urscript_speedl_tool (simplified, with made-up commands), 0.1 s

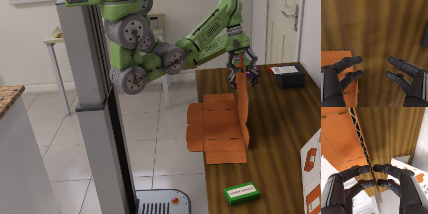R 265 596 1283, 17 93 -32, 94 -25 -25, 2, tips 18 -14 129, 18 5 129, -18 13 130, -18 -6 129. L 329 799 1562, 20 98 -1, 98 -20 -5, 54, tips 19 36 137, 18 -34 134, -18 -35 136, -18 34 134. Base. Camera 849, -5 49 87, 99 11 0

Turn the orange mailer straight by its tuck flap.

right: speedl(in_tool([0.027, 0.069, 0.012, -0.06, 0.13, -0.42]), a=5)
right: rq_move(236)
right: set_thumb([0.000, -0.014, 0.000])
right: set_index([0.000, 0.017, -0.001])
right: set_middle([0.000, 0.033, 0.002])
right: set_ring([0.000, -0.015, -0.002])
left: speedl(in_tool([0.022, 0.016, -0.135, 0.00, 0.00, 0.00]), a=5)
left: rq_move(151)
left: set_thumb([0.000, 0.000, 0.000])
left: set_index([0.000, 0.010, -0.004])
left: set_middle([0.000, 0.021, -0.016])
left: set_ring([0.000, 0.000, 0.000])
set_base([0.000, 0.000, 0.00])
